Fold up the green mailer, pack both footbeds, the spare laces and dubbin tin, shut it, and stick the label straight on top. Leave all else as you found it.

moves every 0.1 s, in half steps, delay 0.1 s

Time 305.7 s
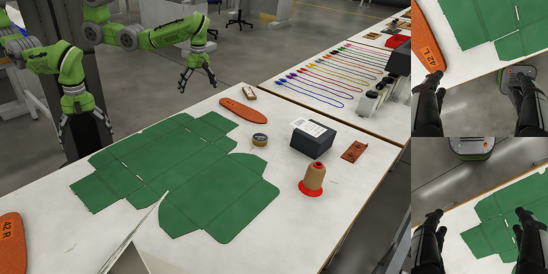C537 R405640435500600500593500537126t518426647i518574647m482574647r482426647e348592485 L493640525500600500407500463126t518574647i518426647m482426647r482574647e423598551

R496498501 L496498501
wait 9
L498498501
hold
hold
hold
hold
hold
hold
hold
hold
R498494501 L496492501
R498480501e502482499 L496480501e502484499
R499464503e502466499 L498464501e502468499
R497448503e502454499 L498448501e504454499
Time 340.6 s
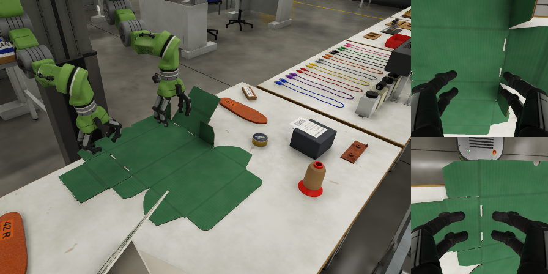C537 R416651435513598515569481570044t518469633i518528630m482528630r482472629e356599481 L473643466504600496569500572084t519550647i518450647m482450647r482550647e429589534

R432518517515500512500 L498564501503500503500
R432520517513500513500r500497501 L500560500503500503500
R430520518513500513500 L499558503503500503500
R446514514512500511500 L499550503
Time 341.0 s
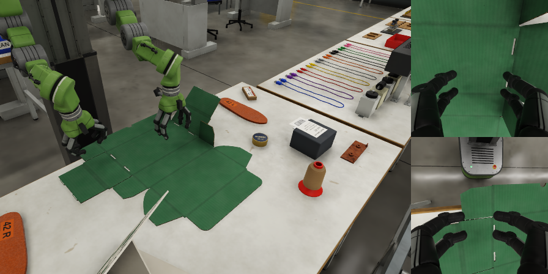C537 R402655438505597524570480568045t518469631i518530630m482530630r482470630e351599483 L472656465501600500569500572084t519550647i518450647m482450647r482550647e431591531

R472508510 L499546503
L499540503
L501536502
L498540507
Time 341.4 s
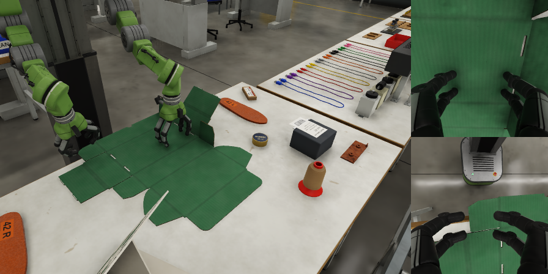C537 R396657440502596528571479567046t518469631i518531630m482530630r482469630e349598484 L472663465501600499570500572084t519550647i518450646m482451647r482551646e431593530

hold
L500540506
Lm500499500r500498501
hold
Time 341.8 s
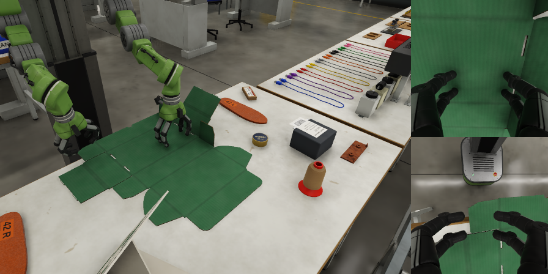C537 R396657440502596528571479567046t518469631i518531630m482530630r482469630e349598484 L472663465501600498570500572084t519550647i518450646m482451646r482551646e432593530

hold
Lt500499500i500499502
R509502495 Lm500499501
R510504492 Lr500497501
R510504492
Lm500499501
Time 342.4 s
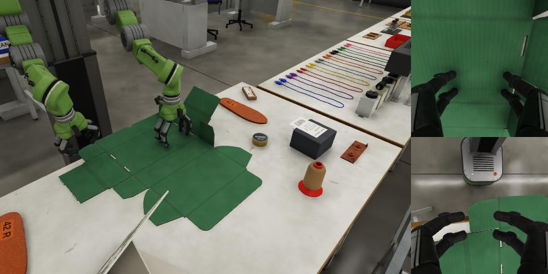C537 R397657440502596528571479567046t518469631i518531630m482530630r482469630e350598483 L472663465501600498570501572084t519550646i518450646m482450646r482551646e432593530

Lt499499500r500497502
Li500500502
hold
R496516506504500499500
R483538518507502496500
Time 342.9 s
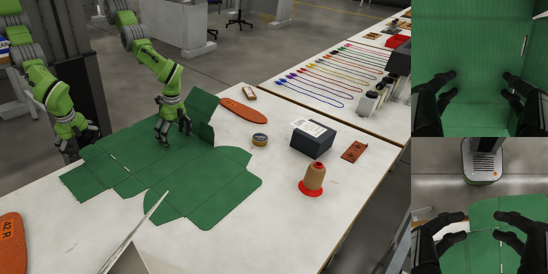C537 R397657440502596528571479567046t518469631i518531630m482530630r482469630e350598483 L472663465501600498570501572084t518550646i518450646m482450647r482551646e432593530

R480554522510502492500
R492556513508502493500 Li500500502
R510540509505502496500 Lt501499501m500498500
R527520516 Lr500496502
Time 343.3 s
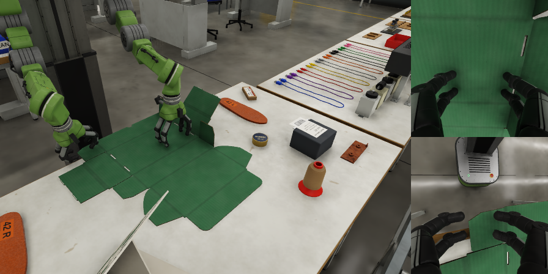C537 R393667444507594533571472565046t518469631i518531630m482530630r482469630e347603486 L472663465501600498570501572084t518550646i518450646m482450647r482551646e432593530

R530498519
R524482515e501488508 Le496512501
R518468509
R517460507499498503500
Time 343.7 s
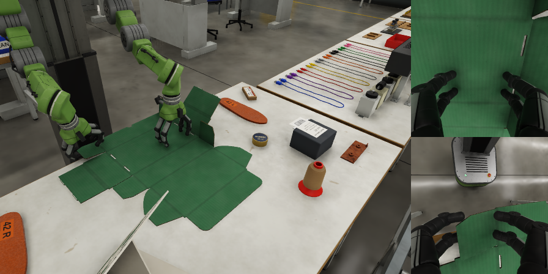C537 R397665448507594533571472565046t518469631i518531630m482530630r482468631e347603487 L473663465501600499570501572084t518550647i518450646m482450647r482550647e432593530

R520462510497498503500
R525466517493498504500r500502499
R529470522489498504500
R532472527483498499500r500503499 Lt500500499
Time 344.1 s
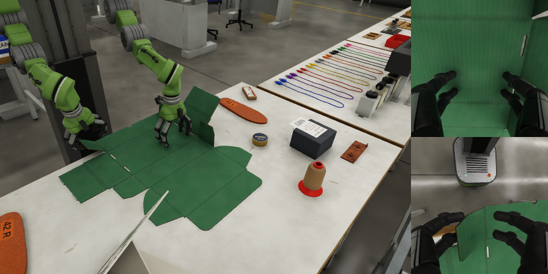C537 R400657451505596529571476566046t518469631i518531630m482530630r482468631e347600489 L473663465501600499570500572084t518550647i518450646m482450647r482550647e432593530

R536478532480498496500
R540486537479498494500 Lm500498499
R545498540479500494500 Li500500502
R550510542482500496500 Lm500500499
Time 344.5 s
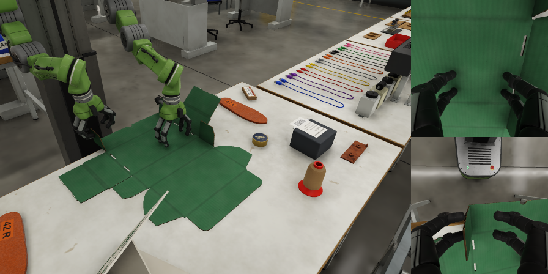C537 R407653458508599515569484570046t518469631i518531630m482530630r482469631e344601495 L473663465501600498570501572084t518550646i518450646m482449646r482550647e432593530

R552522541485500499500 Lm500501500
R550534540492500503500 Lr500495501
R541544533498500505500r500499500
R534552524501500504500
